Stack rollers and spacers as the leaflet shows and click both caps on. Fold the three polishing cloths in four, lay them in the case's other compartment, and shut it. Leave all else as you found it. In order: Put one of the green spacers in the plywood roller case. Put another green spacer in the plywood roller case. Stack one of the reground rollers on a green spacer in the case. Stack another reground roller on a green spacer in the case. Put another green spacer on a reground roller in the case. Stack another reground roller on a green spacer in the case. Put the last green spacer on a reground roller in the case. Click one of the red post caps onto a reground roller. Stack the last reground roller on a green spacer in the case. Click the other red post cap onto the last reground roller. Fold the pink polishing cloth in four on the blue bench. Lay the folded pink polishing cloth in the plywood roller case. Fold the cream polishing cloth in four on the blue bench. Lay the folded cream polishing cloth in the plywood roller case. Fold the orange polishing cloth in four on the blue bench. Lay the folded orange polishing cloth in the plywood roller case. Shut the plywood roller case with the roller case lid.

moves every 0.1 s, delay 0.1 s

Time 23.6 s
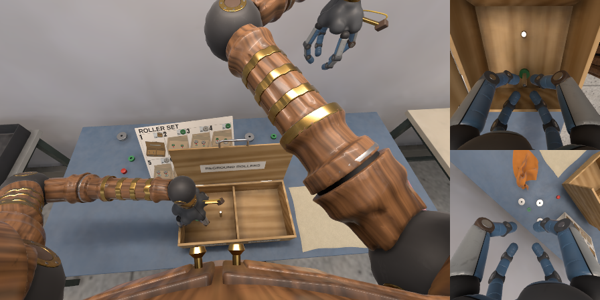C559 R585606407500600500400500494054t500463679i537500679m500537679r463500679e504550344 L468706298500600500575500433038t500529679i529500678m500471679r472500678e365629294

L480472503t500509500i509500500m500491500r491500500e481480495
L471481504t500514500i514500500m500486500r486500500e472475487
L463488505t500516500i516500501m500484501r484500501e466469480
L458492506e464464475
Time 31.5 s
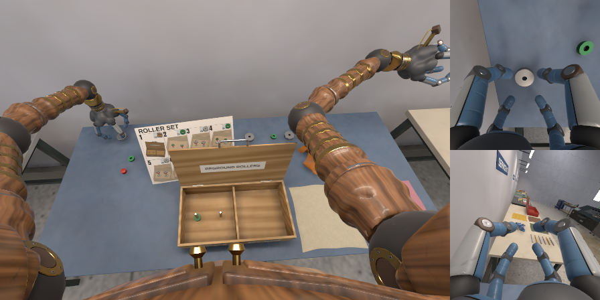C559 R713618412600504499498549413054t500463679i537500679m500537679r463500679e562617345 L354715410500600500575500433076t500548679i548500679m500452679r453500679e363598316

R507509501496496498500
R503504500498497499500
hold
hold
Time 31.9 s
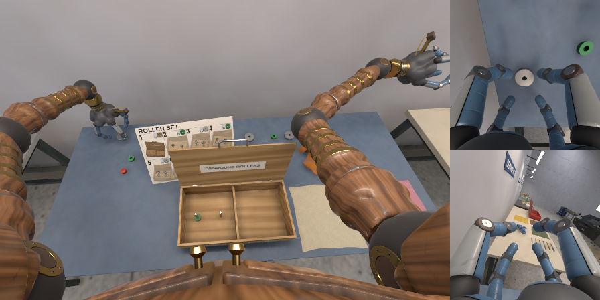C559 R715622413600501505504544410054t500463679i537500679m500537679r463500679e565621343 L353714410500600500575500433076t500548679i548500679m500452679r453500679e363598316

R500499498500500500500
hold
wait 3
R499498498
hold
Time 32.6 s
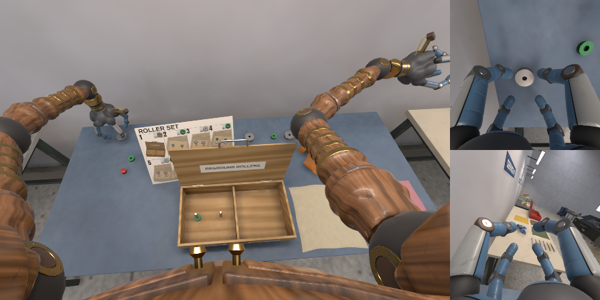C559 R715622413600501505504544410054t500463679i537500679m500537679r463500679e565621343 L354715410500600500575500433076t500548679i548500679m500452679r453500679e363598316

R500499499
hold
hold
R501499498
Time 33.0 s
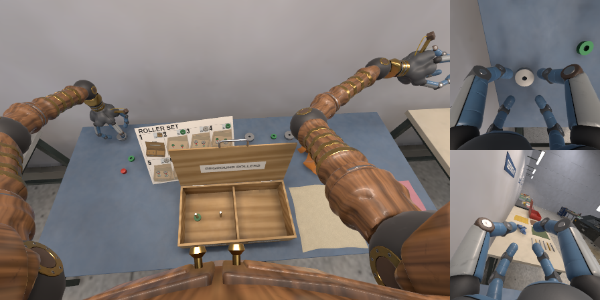C559 R715621413600501505504544410054t500463679i537500679m500537679r463500679e565621343 L354715410500600500575500433076t500548679i548500679m500452679r453500679e363598316

R503498497
R506496496499500499500
R508494494499499498500
R511492493499499497500
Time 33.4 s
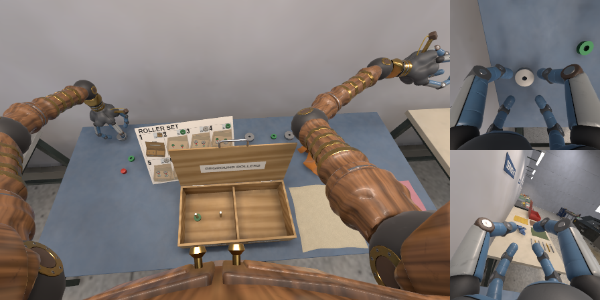C559 R717620413600500505504543410054t500463679i537500679m500537679r463500679e566621343 L354715410500600500575500433076t500548679i548500679m500452679r453500679e363598316

R514490491498499496500
R516489490497498495500
R518487489497498495500e517510491
R519486488496498494500e520512489
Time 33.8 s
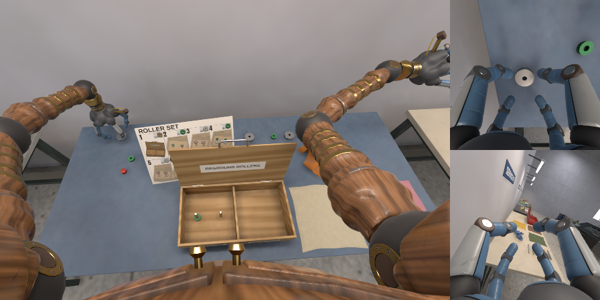C559 R723616410600494507509539409054t500463679i537500679m500537679r463500679e569623341 L354715410500600500575500433076t500548679i548500679m500452679r453500679e363598316

R520485487495497493500e520512489
R520484487495496493500e520513487
R520484486495496492500e522514486
R519484486494496492500e522515484
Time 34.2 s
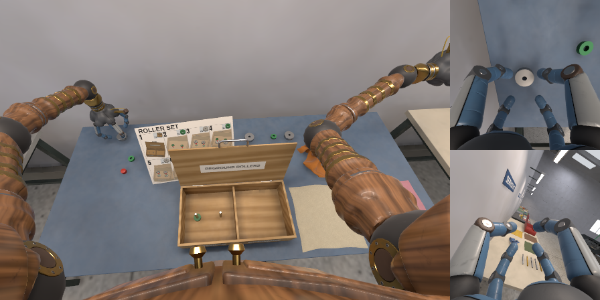C559 R731609405598485512516531406054t500463679i537500679m500537679r463500679e577628337 L354715410500600500575500433076t500548679i548500679m500452679r453500679e363598316

R518485486492496492500e523516482
R516486487491495491500e523516479
R514488488491494491500e523517477
R512490490491493492500e522517476
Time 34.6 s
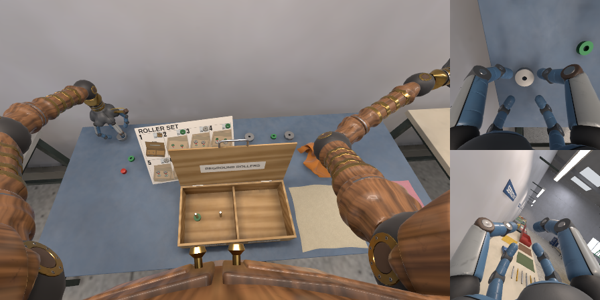C559 R739602400595475521525517405054t500463679i537500679m500537679r463500679e585634329 L353715410500600500575500433076t500548679i548500679m500452679r453500679e363598316

R510494492490493492500e522517476
R508497494489492492500e522516474
R506500496488491493500e521515473
R503503497488491493500
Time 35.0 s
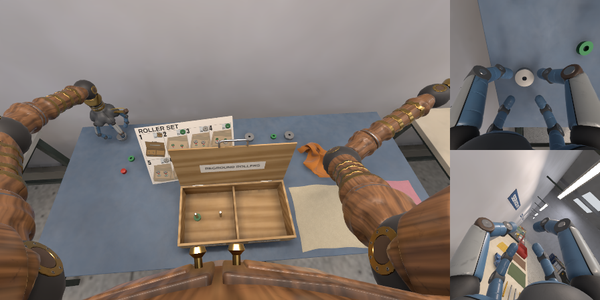C559 R743600398589470535536498407054t500463679i537500679m500537679r463500679e593641320 L353715410500600500575500433076t500548679i548500679m500452679r453500679e363598316

R501507499488491493500
R498510500487490494500
R495513501487489494500e516513472
R493515502487489494500
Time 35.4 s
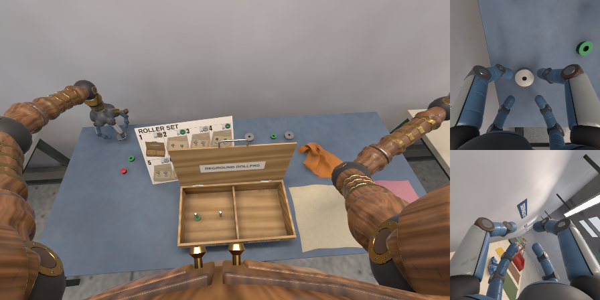C559 R743605399580470552547477415054t500463679i537500679m500537679r463500679e600647309 L353715410500600500575500433076t500548679i548500679m500452679r453500679e363598316

R491516502487488494500
R488518502487488494500
R486521500487488494500
R483524501487487494500e512507473
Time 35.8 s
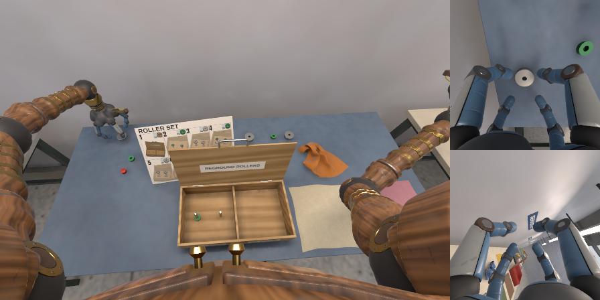C559 R738614402567477570557456431054t500463679i537500679m500537679r463500679e605652297 L353714410500600500575500433076t500548679i548500679m500452679r453500679e363598316

R481526500488487494500e512507472
R479528497489487494500e509507475
R476529496489486494500e506507478
R475529495490486495500e505506479
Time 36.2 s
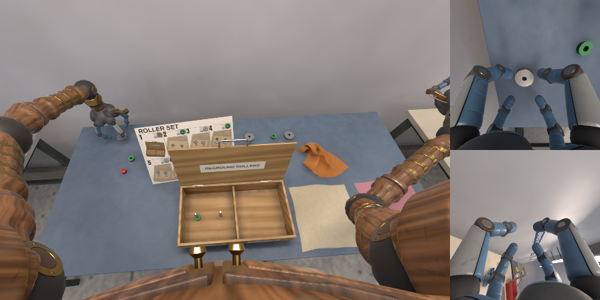C559 R729627403551486585564440451054t500463679i537500679m500537679r463500679e609656286 L353715411500600500575500433076t500548679i548500679m500452679r453500679e363598317

R473530495491486495500e504505479
R471530493491486495500e503505480
R470530492492486496500e501505481
R469529491494486496500e500505483
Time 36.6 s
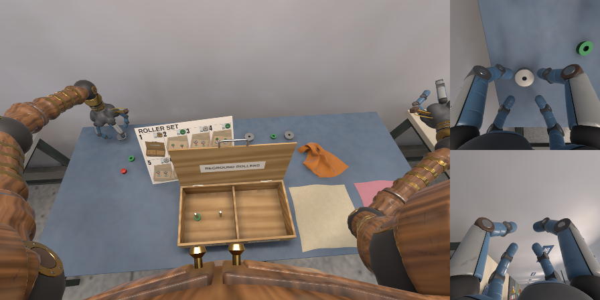C559 R716641401532495594567430474054t500463679i537500679m500537679r463500679e609659276 L353715411500600500575500433076t500548679i548500679m500452679r453500679e363598317

R469526490495487496500e499505484
R468525489495487497500e499504484
R469522489496487497500e499503486
R470521489497488497500e498503487
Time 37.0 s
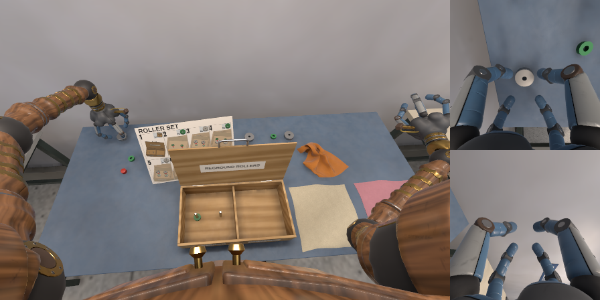C559 R701653397514502599566425492054t500463679i537500679m500537679r463500679e607662267 L353715411500600500575500433076t500548679i548500679m500452679r453500679e363598317

R470519489498489498500e498503488
R471517489498489498500e498503490
R473515489499489498500e498503491
R475513490499490499500e499502492
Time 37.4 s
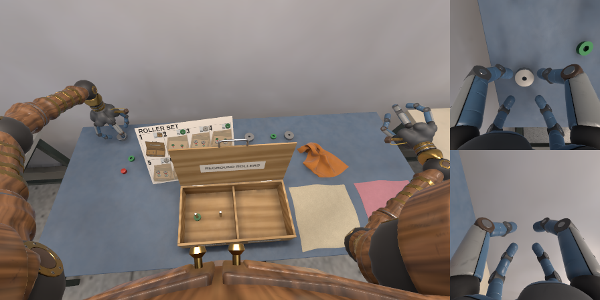C559 R687662393498505600564423505054t500463679i537500679m500537679r463500679e605664262 L353715411500600500575500433076t500548679i548500679m500452679r453500679e363598317

R477511491500492499500e499501493
R479509491500493499500e498501494
R481508491500493499500e499501495
R484505493501494499500e500501497
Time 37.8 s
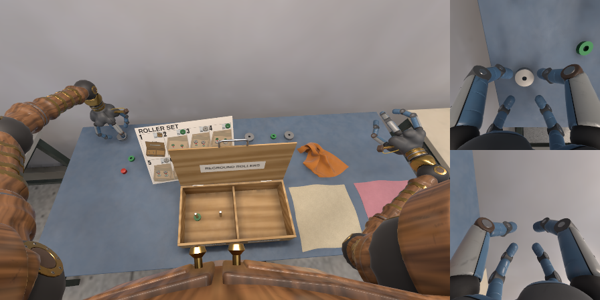C559 R677668389487506599561422512054t500463679i537500679m500537679r463500679e602666258 L353715411500600500575500433076t500548679i548500679m500452679r453500679e363599317

R487504494501495499500e501500498
R489503495500495499500
R493502495
R495501496500498500500
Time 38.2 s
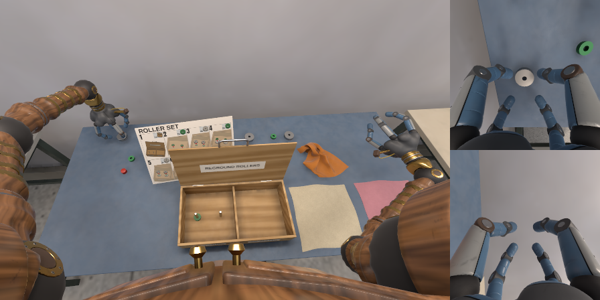C559 R671670387480505598559421516054t500463679i537500679m500537679r463500679e601667256 L353715411500600500575500433076t500548679i548500679m500452679r453500679e364599317

hold
hold
R500500499
R499500500
R495498503500498498500
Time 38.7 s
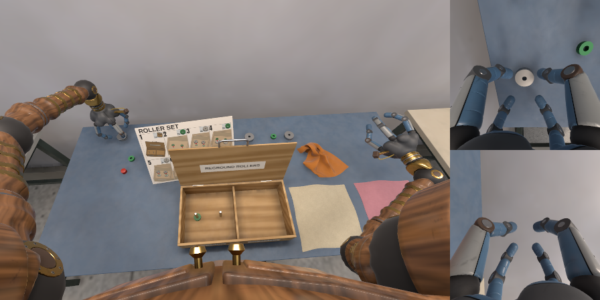C559 R670670387479505598559421517054t500463679i537500679m500537679r463500679e601667256 L353715411500600500575500433076t500548679i548500679m500452679r453500679e364599317

R490496508499496495500
R485495513499494493500
R478494518499492491500e513494505
R471494522498490489500e516492507
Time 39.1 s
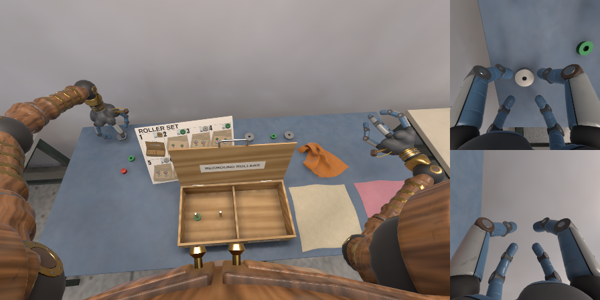C559 R666669390474508596553418521054t500463679i537500679m500537679r463500679e603666257 L353715411500600500575500433076t500548679i548500679m500452679r453500679e364599317

R467494524498488486500e517491510
R460495526498485484500e519489514
R455495526498483482500e520487516
R450496526498482480500e521485518
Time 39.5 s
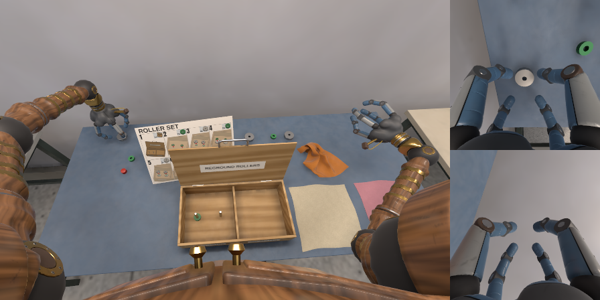C559 R650667401459517590530410531054t500463679i537500679m500537679r463500679e610662261 L353715411500600500575500433076t500548679i548500679m500452679r453500679e363598317

R448499524499480479500e522484520
R445502521499478477500e522482523
R443504517499477476500e521480525
R443506513500476476500e520477526
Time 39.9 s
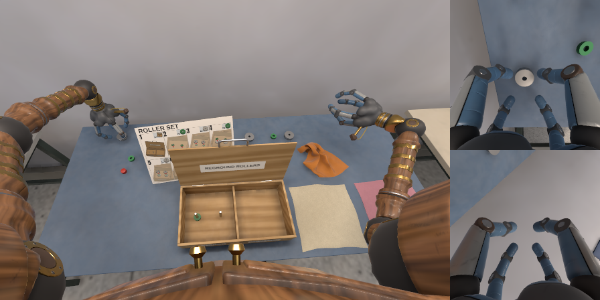C559 R626668412443536574488407536054t500463679i537500679m500537679r463500679e618656268 L353714411500600500575500433076t500548679i548500679m500452679r453500679e363598317

R445509509500475475500e520476529
R448511505501474475500e518475531
R451513501501473476500e516474532
R456514497501473476500e514472533
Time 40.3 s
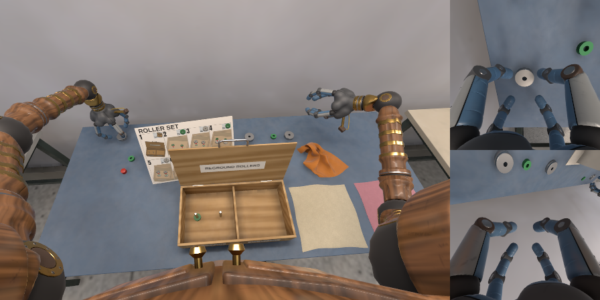C559 R602673416437559550443421522054t500463679i537500679m500537679r463500679e627646279 L353715410500600500575500433076t500548679i548500679m500452679r453500679e363598316

R462515494500473476500e511472534
R468515492500473477500e509471534
R473515491500473478500e507471533
R479514490500474478500e504472532
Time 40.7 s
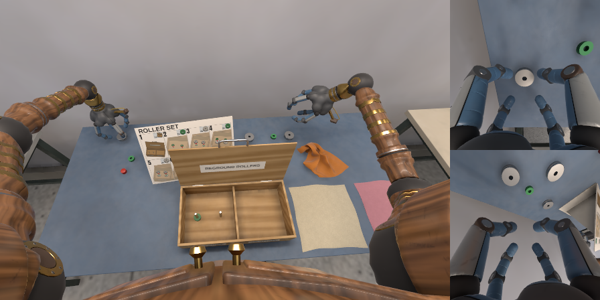C559 R585682414447581526415447491054t500463679i537500679m500537679r463500679e632635292 L353715410500600500575500433076t500548679i548500679m500452679r453500679e363598316

R485512490500476480500e502473530
R490510490500477482500e500474528
R494509491500479483500e498476527
R496507492499481484500e497478526
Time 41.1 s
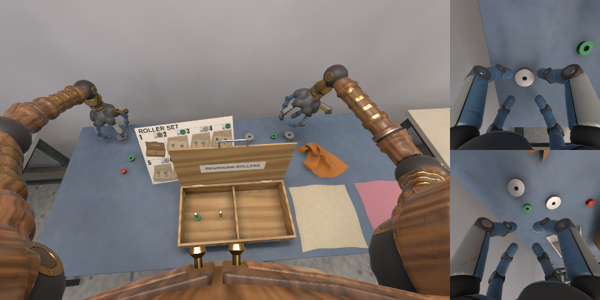C559 R578688409468594509413475457054t500463679i537500679m500537679r463500679e634623303 L354715410500600500575500433076t500548679i548500679m500452679r453500679e363598316

R499505493499483485500e496479524
R501503495499485487500e495482521
R502502496499487490500e494484519
R502501497499489492500
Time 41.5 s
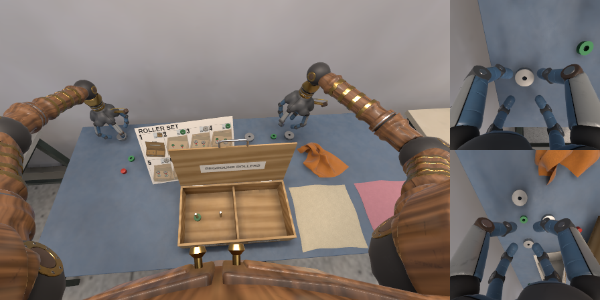C559 R578691406489599502424493435054t500463679i537500679m500537679r463500679e634614312 L354715410500600500575500433076t500548679i548500679m500452679r453500679e363598316

R503500497499492493500
R501500497499495495500
R501500498500497498500
hold
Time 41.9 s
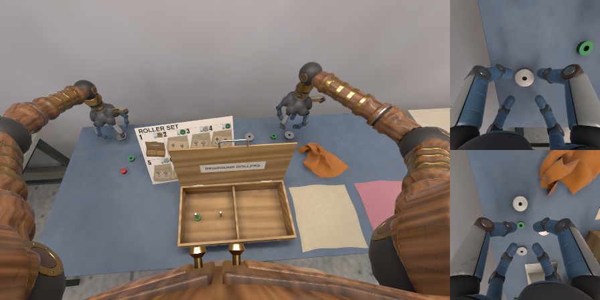C559 R579692405499600500433499426054t500463679i537500679m500537679r463500679e633610316 L354715410500600500575500433076t500548679i548500679m500452679r453500679e363598316

hold
hold
R498503500 L501500498
R496508501500500499500 L501502499
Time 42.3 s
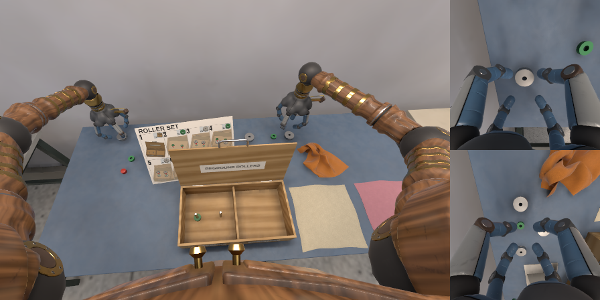C559 R580692406500600500434500425054t500463679i537500679m500537679r463500679e633610316 L354715410500600500575500433076t500548679i548500679m500452679r453500679e363598316

R493513502 L500504499
R491516503 L500506499
R488521504 L500507499
R487525505e482509511 L501508499
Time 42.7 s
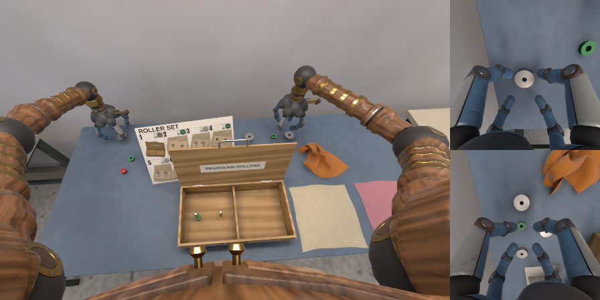C559 R577698407500600500434500425054t500463679i537500679m500537679r463500679e630613318 L353717410500600500575500433076t500548679i548500679m500452679r453500679e365600317

R488527504e482509511 L501509498
R490528503e482511508 L501509498
R493529501e483513505 L501509498501499500500
R497528501e485512504 L501508498
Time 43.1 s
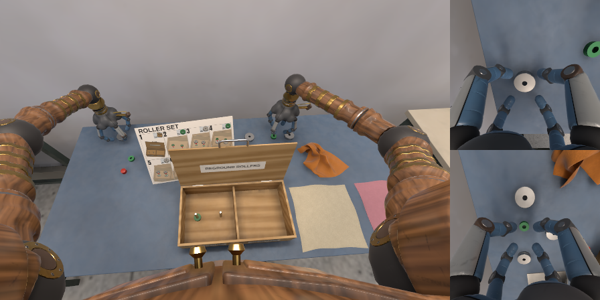C559 R572710409500600499434500425054t500463679i537500679m500537679r463500679e623617321 L354721410500600500575499433076t500548679i548500679m500452679r453500679e368603318

R499525500e487511503 L501507498
R500521499e489509502 L501505499
R501516498 L501504499
R501511498 L501502499
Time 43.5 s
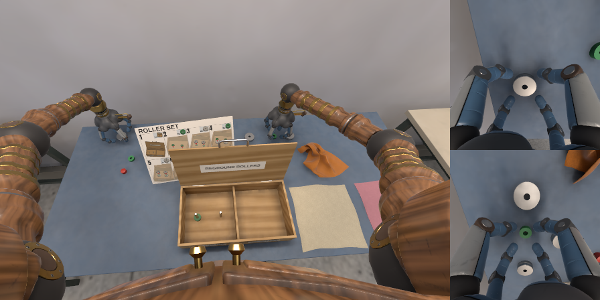C559 R570721410500600499434500425054t500463679i537500679m500537679r463500679e618621321 L354725410501600500575500434076t500548679i548500679m500452679r453500679e370605318

R500505499 L501500498
hold
hold
hold
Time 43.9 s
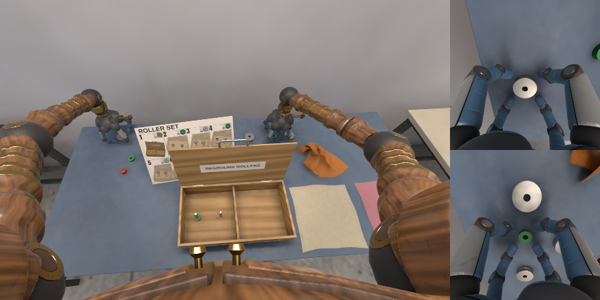C559 R570725410500600500434500425054t500463679i537500679m500537679r463500679e617623321 L354726410500600500575500434076t500548679i548500679m500452679r453500679e371606318

hold
R501499499
hold
R500500499
hold
R499501498
R499501498
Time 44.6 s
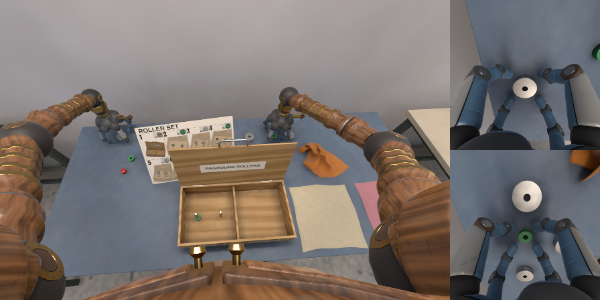C559 R570725410500600500434500425054t500463679i537500679m500537679r463500679e617623321 L354726410500600500575500434076t500548679i548500679m500452679r453500679e370606319

R500501498
R500501499
R500502499
hold
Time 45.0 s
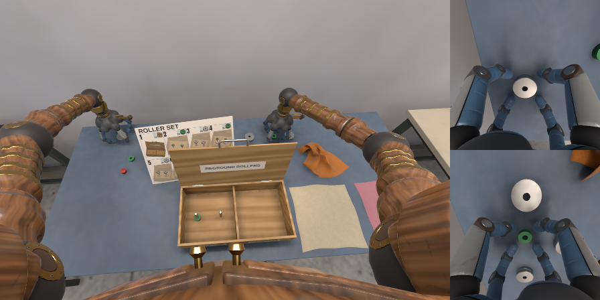C559 R570726410500600500434500425054t500463679i537500679m500537679r463500679e617623321 L354726410500600500575500434076t500548679i548500679m500452679r453500679e370606319

R501501499
R501502499
R500502498
R500501498
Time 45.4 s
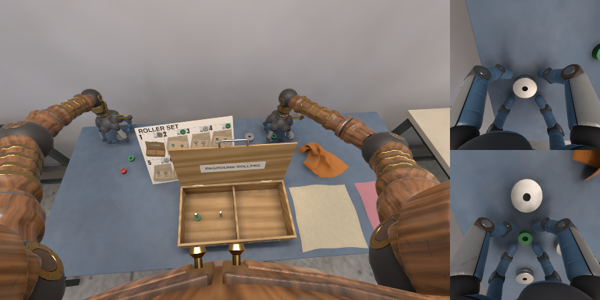C559 R570727410500600500434500425054t500463679i537500679m500537679r463500679e616624321 L354726410500600500575500434076t500548679i548500679m500452679r453500679e370606319

R501501499
R501502499
R500503499
R501499499
R501499499
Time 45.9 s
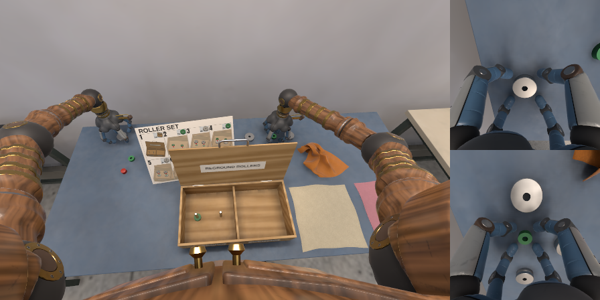C559 R570727410500600500434500425054t500463679i537500679m500537679r463500678e616624321 L354726411500600500575500434076t500548679i548500679m500452679r453500679e371606319

hold
hold
hold
hold
Rt500504500i496500500m500496500r504500500 Lt500495500i495500500m500504500r505500500
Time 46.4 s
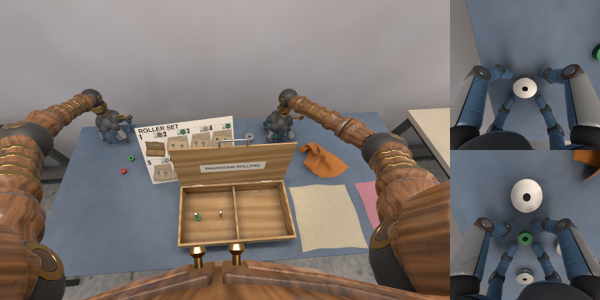C559 R570727410500600500434500425054t500463679i537500679m500537679r463500679e616624321 L354726410500600500575500434076t500548679i548500679m500452679r453500679e371606319

Ri495500500 Li494500500m500505500r506500500
Rt500504500m500495500r505500500 Lt500495500
Rt500504500i495500500m500495500r505500500 Lt500495500i494500500m500505500r506500500
Rt500504500i495500500m500495500r505500500 Lt500495500i494500500m500505500r506500500
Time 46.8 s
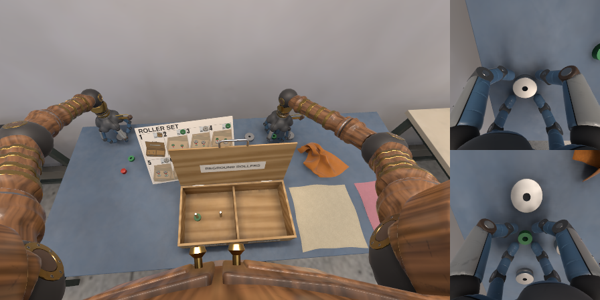C559 R570727410500600500434500425046t500467679i533500679m500533679r467500679e616624321 L354726410500600500575500434067t500543679i542500679m500456679r458500679e371606319

Rt500504500i495500500m500495500r505500500 Lt500495500i494500500m500505500r506500500
Rt500504500i495500500m500495500r505500500 Lt500495500i494500500m500505500r506500500
Rt500504500i495500500m500495500r505500500 Lt500495500i494500500m500505500r506500500
Rt500504500i495500500m500495500r505500500 Lt500495500i494500500m500505500r506500500
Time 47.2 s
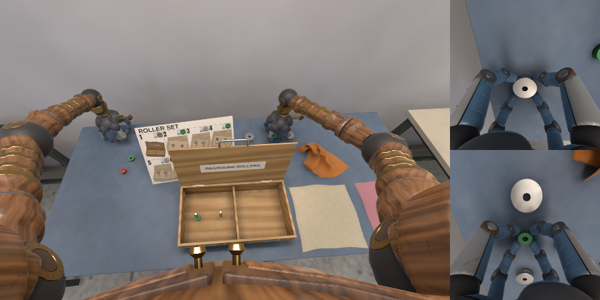C559 R570727410500600500434500425035t500473679i527500679m500527679r473500679e616624321 L354726410500600500575500434054t500536679i536500679m500462679r465500679e371606319

Rt500504500i495500500m500495500r505500500 Lt500498500i499500499m500505500r501500499
Rt500504500i495500500m500495500r505500500 Lt500500499m500502500
Rt500501500i498500499m500498499r502500499 Lt500495498i490500496m500506497r509500496
Rt500505497i491500495m500491495r509500495 Lt500490496i483500494m500512495r516500494
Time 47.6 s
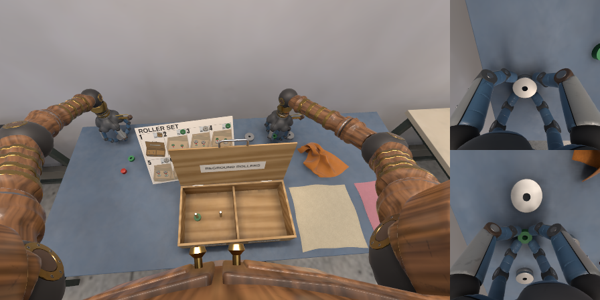C559 R570727410500600500434500425028t500476679i524500680m500524680r476500680e616624321 L354726411500600500575500434050t500535679i535500679m500465679r465500679e371606319

Rt500509494i484500491m500485491r515500491 Lt500486494i478500491m500518492r521500491
Rt500512494i481500490m500482490r518500490
Rt500511494 Li480501491
Rr517501491 Lt500488495
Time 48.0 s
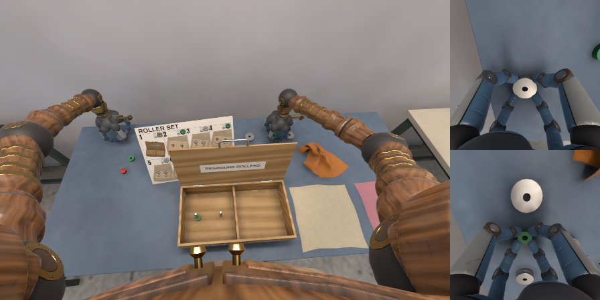C559 R570727410500600500434500425025t500477678i523500679m500522678r477499678e616624321 L354726410500600500575500434047t500533678i533499679m499466679r467500679e371606319

Ri483500491 Lm501517492
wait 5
L501497497
hold
hold
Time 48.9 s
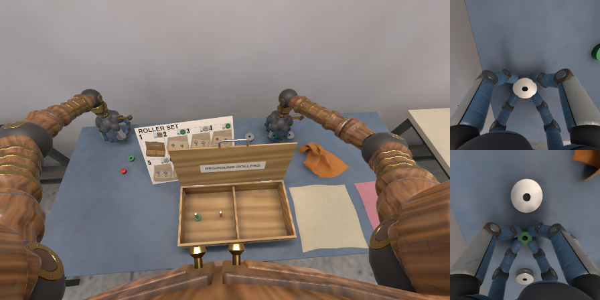C559 R570727409500600500434500425025t500477678i523500679m500522678r478500678e616624321 L354726410500600500575500434047t500533679i533500679m499466678r467500679e370606318

R500493498500501501500 L500494498
R501485498 L500489498
R502477499 L501484498
R502472498 L502480498
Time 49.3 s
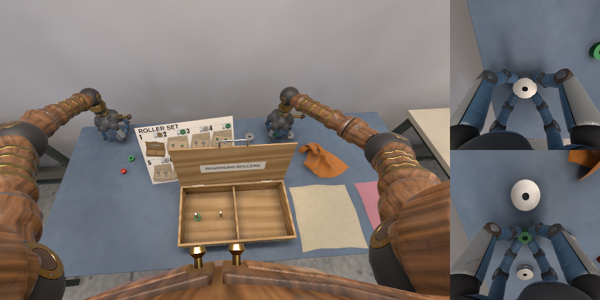C559 R570723409500600500433500426025t500477678i523500679m500522678r478500678e618623320 L353724410500600500575500434047t500533679i533500679m499466678r467500679e368605317

R507469492 L501476499
R515470486 L500473498
R523475479e525490484 L502474495
R529480473 L501476493
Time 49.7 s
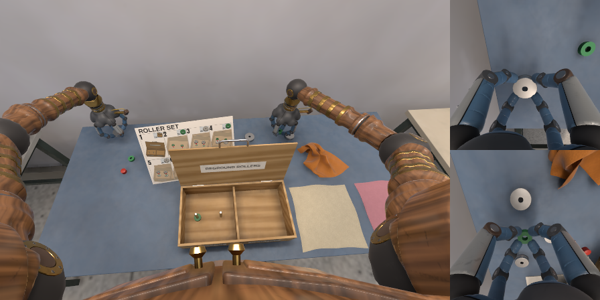C559 R575710405500600501433500426025t500477678i523500679m500522678r478500678e626619317 L354714409500600501575500434047t500533679i533500679m499466678r467500679e363598315

R531483470 L502479489
R530484469 L502482485
R528485468 L502487482
R525487467 L502490479
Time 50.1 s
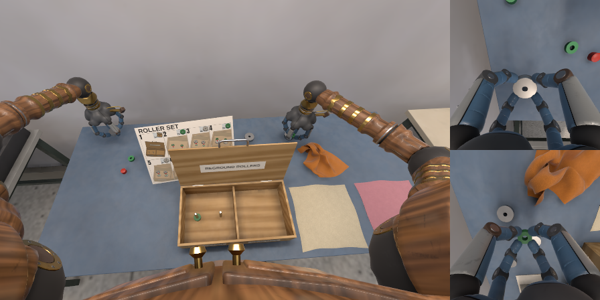C559 R587702392500600501433500426025t500477678i523500679m500522678r478500678e639617304 L354706405500600501575501434047t500533679i533500679m499466678r467500679e355592310

R521489464e520494471 L503492476
R518491462 L503492474
R515492460t500510495i482499491m501484492 L503493473499500500500
R511495458 L502494473i480502491r520500492
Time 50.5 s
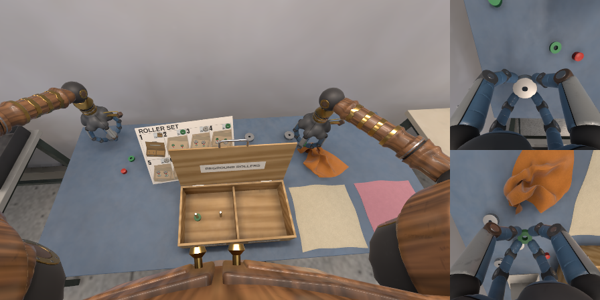C559 R596698377500600501433500426025t500477678i523500679m500522678r478500678e649615289 L355704394500600501575501434047t500533679i533500679m499466678r467500679e347587301

R507496456 L502493474
R505498455 L503494474
R504498455 L503494474
R503498454 L502493474
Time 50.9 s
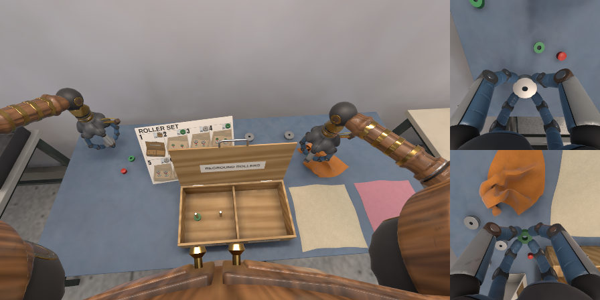C559 R599696358500600501433500426025t500477678i523500679m500522678r478500678e655615272 L356702383499600500575501434047t500533679i533500679m500466678r467500679e340584292

R503498454 L503493473
R503499454 L503494473
R502499455e508491466 L502494474
R500498457e514474477 L503493474
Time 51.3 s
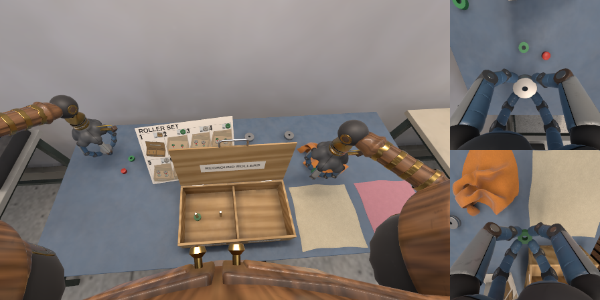C559 R599696338500600501433500426025t500477678i523500679m500522678r478500678e658614254 L357699372499600500575501434047t500533679i533500679m500466678r467500679e335580283

R496498461e517461492 L504494474
R490499466e515461502 L503494475
R483499471e510471509 L503494475
R478499476e503490509 L505495475
